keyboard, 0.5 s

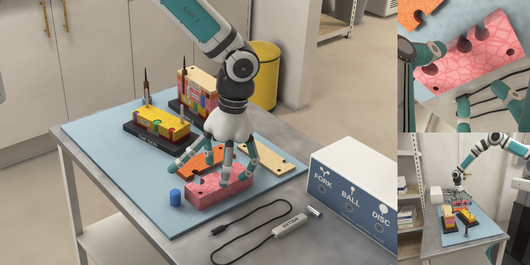R 50 718 963, -11 99 -8, 59 0 -81, 73, tips 0 -44 147, 113 -37 129, 26 36 147, -26 36 147, -110 -36 132. Base. Camera 793, 0 54 84, 100 0 0

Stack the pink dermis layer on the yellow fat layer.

> f28 w1
